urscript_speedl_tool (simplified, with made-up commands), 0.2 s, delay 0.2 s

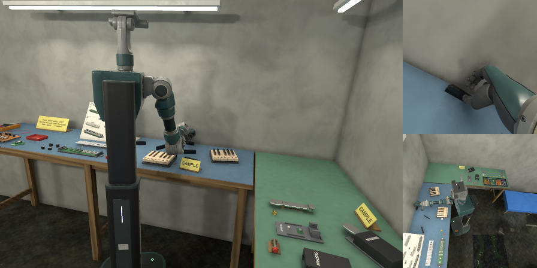R -68 549 1710, 14 91 38, 32 -41 86, 21, tips 15 29 124, 24 65 125, 6 65 125, -10 40 66, -21 39 59. Base. Camera 590, 1 28 96, 100 -5 0

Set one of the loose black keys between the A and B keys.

speedl(in_tool([-0.003, -0.008, 0.024, 0.00, 0.00, 0.00]), a=5)
rq_move(199)
set_thumb([0.000, 0.000, 0.000])
set_index([0.000, 0.000, 0.000])
set_middle([0.000, 0.000, 0.000])
set_ring([0.000, 0.000, 0.000])
set_little([0.000, 0.000, 0.000])
set_base([0.000, 0.000, 0.00])
